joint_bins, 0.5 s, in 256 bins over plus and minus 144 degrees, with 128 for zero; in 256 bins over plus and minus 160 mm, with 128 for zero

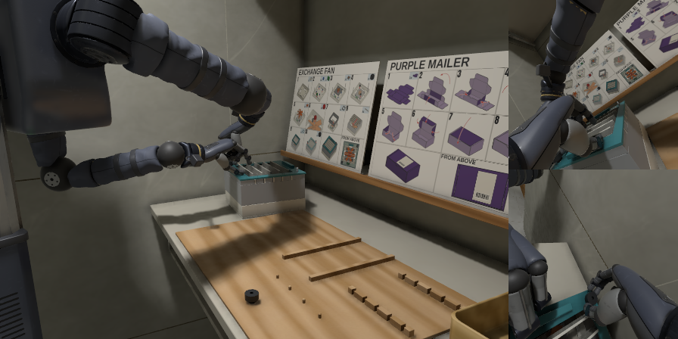R joints 66 7 -71 51 97 -71 -69, 582 38 939, 0 0 -100, -22 98 0, 22, tips 15 31 124, 23 69 125, 6 67 125, -10 40 66, -21 39 59. L joints 6 2 -47 99 -56 -36 60, 524 -83 945, 70 -21 -69, -66 19 -73, 11, tips 15 -29 124, 15 -66 125, 6 -44 74, -10 -40 66, -21 -40 59. Torso joints 785. Base. Camera -275 -886 1189, 71 67 -22, 69 -73 -3

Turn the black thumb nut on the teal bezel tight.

128 129 128 130 127 130 132 8 128 133 126 128 124 127 128 124 127 128 128 123 129 129 124 128 128 128 128 128 128 128 84 128 128 128 128 128 128 128 128 128 128 128 128 128 128 128 128 128 128 128
